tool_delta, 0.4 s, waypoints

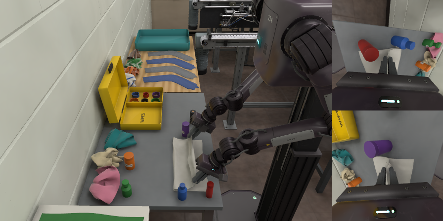R 108 855 968, -53 85 1, 85 53 -2, 10. L 108 855 701, -53 85 2, -85 -53 3, 3. Base. Camera 905, -1 59 81, 100 2 0

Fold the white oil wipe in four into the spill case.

R500525510504500500496 L501474510495500500502 B500500500
